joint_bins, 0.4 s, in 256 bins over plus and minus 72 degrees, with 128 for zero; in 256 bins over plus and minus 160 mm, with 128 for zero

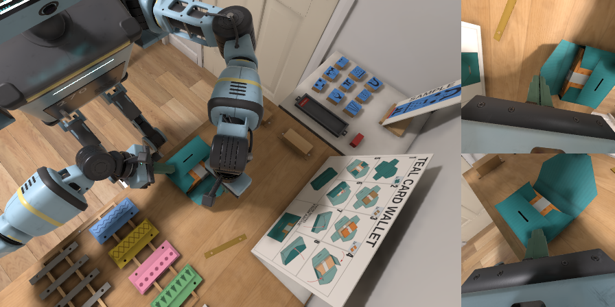R joints 112 37 -91 130 -133 53 44, 448 10 827, 38 62 -69, 86 -51 1, 0. L joints 138 15 -104 72 103 -82 -35, 617 79 874, 6 -1 -100, -100 -1 -6, 0. Torso joints 299. Base. Camera 716 -82 1510, -23 35 -91, 72 68 8

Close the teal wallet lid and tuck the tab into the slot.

128 128 128 128 128 128 128 1 121 125 124 121 121 138 125 1 129 128 128 128
